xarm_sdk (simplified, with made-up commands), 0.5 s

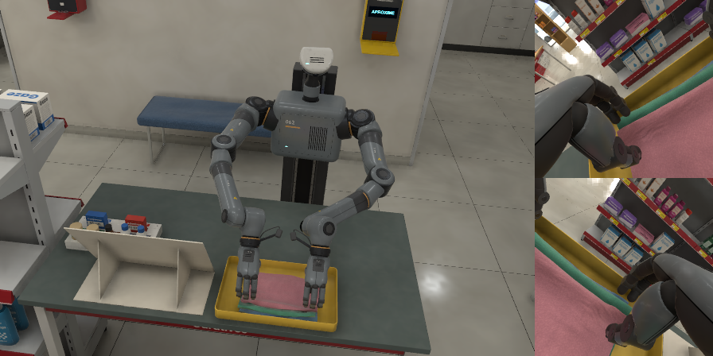R 779 -88 68, 6 1 -100, 100 6 6, 44, tips 17 16 123, 26 77 124, 6 77 125, -15 77 121. L 771 96 65, 4 -1 -100, -100 -6 -4, 44, tips 17 -17 123, 26 -77 124, 6 -77 124, -15 -77 121. Base. Camera 1846 94 1200, -83 -12 -55, -17 98 4
right.set_servo_cartesian([779.2, -88.0, 67.7, 176.7, -0.1, 93.7])
right.set_gripper_position(390)
right.move_thumb(17.3, 16.3, 123.3)
right.move_index(26.3, 77.0, 124.5)
right.move_middle(5.6, 76.9, 124.8)
right.move_ring(-15.3, 77.3, 121.3)
left.set_servo_cartesian([771.4, 95.6, 64.8, -177.7, -0.8, -86.7])
left.set_gripper_position(387)
left.move_thumb(16.6, -16.8, 123.2)
left.move_index(26.3, -77.1, 124.3)
left.move_middle(5.6, -76.8, 124.4)
left.move_ring(-15.3, -76.8, 120.9)
base.move(0.0, 0.0, 0.0)

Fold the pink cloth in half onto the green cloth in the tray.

right.set_servo_cartesian([777.8, -87.7, 77.4, 176.7, -0.1, 93.7])
right.set_gripper_position(497)
right.move_thumb(17.3, 8.3, 123.3)
right.move_index(27.3, 85.0, 124.5)
right.move_middle(5.6, 85.4, 124.8)
right.move_ring(-15.8, 85.3, 121.3)
left.set_servo_cartesian([770.2, 95.2, 74.7, -177.3, -0.8, -86.7])
left.set_gripper_position(505)
left.move_thumb(16.6, -7.8, 123.2)
left.move_index(27.3, -85.6, 124.3)
left.move_middle(5.6, -85.8, 124.4)
left.move_ring(-16.3, -85.8, 120.9)
